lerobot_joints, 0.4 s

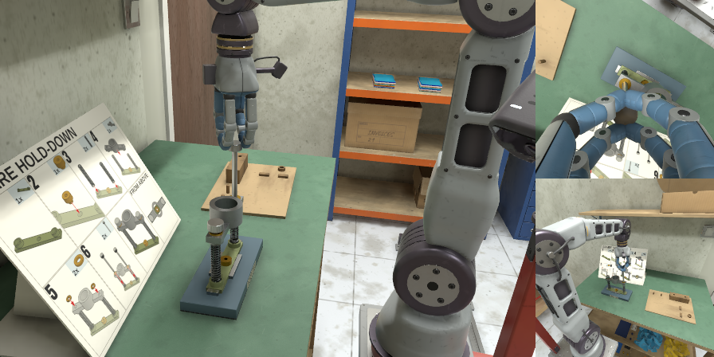R joints 10 -7 105 0 82 -131, 681 -65 246, 0 1 -100, -50 86 1, 0, tips 19 -3 145, 18 6 145, -18 5 146, -18 -4 146. Torso joints 245. Base. Camera 491 690 533, 15 -90 -42, -98 -18 3
{"j1.pos": 10.4, "j2.pos": -6.7, "j3.pos": 104.9, "j4.pos": 0.3, "j5.pos": 82.1, "j6.pos": -130.6, "grip.pos": 0, "thumb_x.pos": 19.0, "thumb_y.pos": -3.3, "thumb_z.pos": 145.1, "index_x.pos": 18.4, "index_y.pos": 5.7, "index_z.pos": 145.2, "middle_x.pos": -18.4, "middle_y.pos": 5.0, "middle_z.pos": 145.6, "ring_x.pos": -18.4, "ring_y.pos": -4.1, "ring_z.pos": 145.7, "t1.pos": 244.9, "forward.pos": 0.0, "left.pos": 0.0, "turn_left.pos": 0.0}

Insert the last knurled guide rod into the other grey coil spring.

{"j1.pos": 10.4, "j2.pos": -6.3, "j3.pos": 109.2, "j4.pos": 0.3, "j5.pos": 77.4, "j6.pos": -130.6, "grip.pos": 0, "thumb_x.pos": 18.6, "thumb_y.pos": 28.2, "thumb_z.pos": 121.4, "index_x.pos": 18.4, "index_y.pos": -38.3, "index_z.pos": 109.2, "middle_x.pos": -18.4, "middle_y.pos": -38.9, "middle_z.pos": 108.6, "ring_x.pos": -18.4, "ring_y.pos": 39.8, "ring_z.pos": 107.7, "t1.pos": 244.9, "forward.pos": 0.0, "left.pos": 0.0, "turn_left.pos": 0.0}
